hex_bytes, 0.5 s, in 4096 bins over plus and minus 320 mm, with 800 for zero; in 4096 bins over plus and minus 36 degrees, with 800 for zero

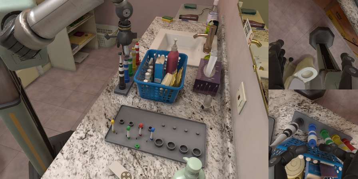R -47 494 848, -1 100 2, -19 -3 98, 23, tips 0 -21 129, 23 102 130, 0 19 130, -23 103 129. L -347 325 1085, 0 100 0, 42 0 -91, 126, tips 0 76 145, 23 -74 147, 0 -74 147, -23 -74 147. Base. Camera 670, 0 64 77, 100 0 0

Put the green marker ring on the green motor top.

804805746800800800D29800800800800800800800800800800800800800800800800800800000800800800800800800800800800800800800800800800
